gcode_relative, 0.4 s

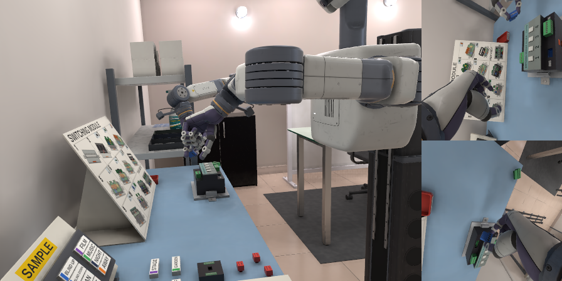R 505 -255 115, 2 79 -62, -53 -52 -67, 10, tips 15 29 124, 15 63 125, 7 45 64, -10 42 57, -22 41 52. L 515 3 162, 35 35 -87, -71 71 0, 26, tips 15 -18 124, 15 -75 125, 7 -43 74, -10 -40 66, -22 -39 59. Base. Camera 560 860 351, -11 -98 -18, -99 12 -6

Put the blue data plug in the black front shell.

T1 G91 G1 X-4.1 Y19.5 Z14.0 A19.2 B9.9 C-11.7 S0.0
T1 M100 (middle) 0.0 0.7 -0.9
T2 G91 G1 X0.0 Y0.0 Z0.0 A0.0 B0.0 C0.0 S26.1
